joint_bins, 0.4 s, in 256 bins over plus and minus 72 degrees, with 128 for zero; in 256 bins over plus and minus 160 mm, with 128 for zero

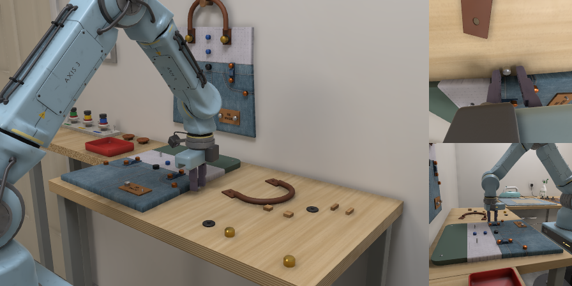R joints 6 35 7 105 -19 47 73, 562 -8 20, 0 0 -100, -99 -17 0, 25. Torso joints 461. Camera -172 -667 393, 74 62 -27, 64 -77 -1

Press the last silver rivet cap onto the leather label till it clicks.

128 129 128 128 128 127 129 90 128
